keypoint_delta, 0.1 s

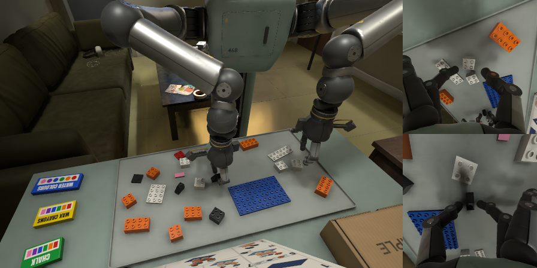R 38 531 418, -2 100 4, -33 -5 94, 26, tips 0 -23 145, 23 98 133, 0 21 147, -23 98 133. L 314 482 459, 0 100 2, -18 2 -98, 43, tips 0 31 145, 23 -102 129, 0 -30 147, -23 -99 132. Base. Camera 560, -2 65 76, 100 3 0

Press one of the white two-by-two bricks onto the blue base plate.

R493490498501500495503500505t500497500i500502498m500504500r500502498 L500500500499500495501500504t500500500i500500500m500499500r500495495 B500500500
